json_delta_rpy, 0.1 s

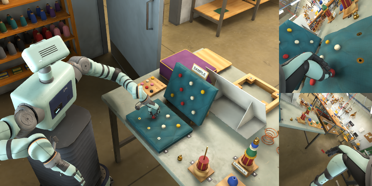R 403 -355 312, 0 0 -100, 100 0 0, 81, tips 13 -10 103, 18 89 104, 3 90 105. L 496 311 52, 0 0 -100, -93 -37 0, 4, tips 13 -31 105, 18 -48 105, 3 -47 105. Base. Camera 863 -737 1255, -30 67 -68, 92 40 -1

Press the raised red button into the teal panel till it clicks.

{"right": {"position": {"x": -0.1, "y": -0.4, "z": -0.1}}, "left": {"position": {"x": -0.3, "y": 0.6, "z": -4.0}, "grip": 0.05}}
